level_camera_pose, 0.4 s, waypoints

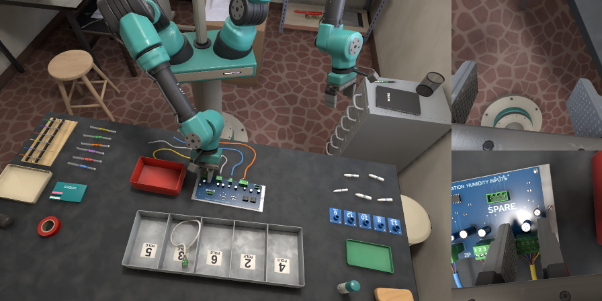R -75 810 407, -10 88 -46, -98 -1 19, 24. L 409 713 669, 16 92 -37, -80 -11 -60, 94. Camera 851, 0 85 53, 100 1 0
R481702352490588454402499519024 L602678417516592463420489440094

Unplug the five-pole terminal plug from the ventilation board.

R479668345488579440402499519000
